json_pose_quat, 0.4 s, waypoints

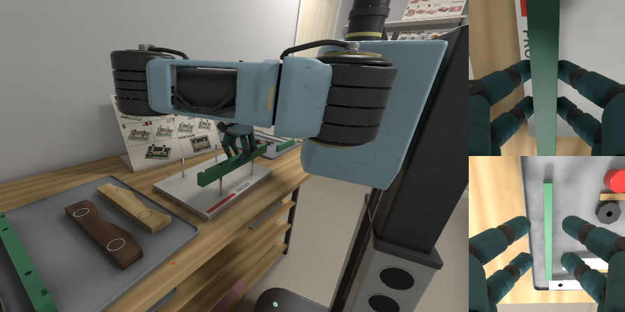R 268 -461 115, 0 0 -100, 96 -30 0, 25, tips 19 -21 131, 19 20 131, -19 21 131, -19 -21 131. L 316 -34 115, -2 0 -100, 97 -23 -2, 13, tips 19 13 130, 19 -16 131, -19 -15 131, -19 14 130. Base. Camera 76 521 376, 38 -84 -39, -90 -43 4
{"right": {"position": [0.268, -0.461, 0.115], "rotation": [0.000, -0.805, -0.594, -0.001], "gripper": 0.025, "thumb": [0.019, -0.021, 0.131], "index": [0.019, 0.020, 0.131], "middle": [-0.019, 0.021, 0.131], "ring": [-0.019, -0.021, 0.131]}, "left": {"position": [0.316, -0.034, 0.115], "rotation": [0.006, -0.783, -0.622, 0.005], "gripper": 0.013, "thumb": [0.019, 0.013, 0.130], "index": [0.019, -0.016, 0.131], "middle": [-0.019, -0.015, 0.131], "ring": [-0.019, 0.014, 0.130]}, "base": [0.000, 0.000, 0.000]}

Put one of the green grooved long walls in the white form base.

{"right": {"index": [0.019, 0.021, 0.131]}, "left": {"position": [0.315, -0.035, 0.095], "rotation": [0.004, -0.783, -0.622, -0.010], "gripper": 0.000, "thumb": [0.019, -0.017, 0.112], "index": [0.019, 0.030, 0.094], "middle": [-0.019, 0.030, 0.094], "ring": [-0.019, -0.028, 0.098]}}
